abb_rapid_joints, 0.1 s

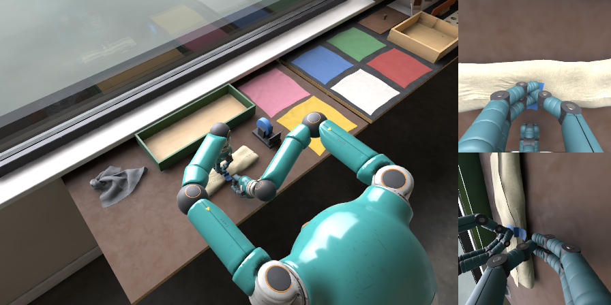R joints 111 33 -91 116 -141 92 113, 508 25 35, 69 1 -73, -73 -1 -69, 0, tips 0 -4 145, 12 4 146, -12 5 146. L joints 115 34 -82 66 -86 83 -32, 597 20 39, 0 -1 -100, 1 -100 1, 0, tips 0 1 143, 12 -1 145, -12 -1 145. Torso joints 369. Base. Camera -11 424 1119, 49 -35 -80, -60 -80 -2
T_ROB_R: MoveAbsJ [111.4,33.2,-90.7,116.3,-141.4,91.8,112.8], vmax, fine, tool0;
T_ROB_R: g_MoveTo 0.0;
T_ROB_R: Set_thumb [0.0,-4.3,145.0];
T_ROB_R: Set_index [11.5,4.0,146.1];
T_ROB_R: Set_middle [-11.5,4.6,146.2];
T_ROB_L: MoveAbsJ [114.8,33.8,-82.3,66.4,-85.8,82.5,-32.4], vmax, fine, tool0;
T_ROB_L: g_MoveTo 0.0;
T_ROB_L: Set_thumb [0.0,1.2,143.4];
T_ROB_L: Set_index [11.5,-0.8,145.1];
T_ROB_L: Set_middle [-11.5,-1.4,145.4];
Set_torso [368.7];
Set_base [0.0,0.0,0.0];

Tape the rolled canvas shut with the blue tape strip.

T_ROB_R: MoveAbsJ [111.5,33.5,-90.4,115.7,-140.8,91.1,112.1], vmax, fine, tool0;
T_ROB_R: g_MoveTo 0.2;
T_ROB_R: Set_thumb [0.0,-2.6,144.6];
T_ROB_R: Set_index [11.5,2.2,145.0];
T_ROB_R: Set_middle [-11.5,3.0,145.5];
T_ROB_L: MoveAbsJ [114.8,33.6,-82.3,65.9,-85.8,82.6,-32.6], vmax, fine, tool0;
T_ROB_L: Set_thumb [0.0,-4.4,140.8];
T_ROB_L: Set_index [11.5,3.1,143.1];
T_ROB_L: Set_middle [-11.5,3.7,143.1];
Set_base [-0.1,0.0,0.0];
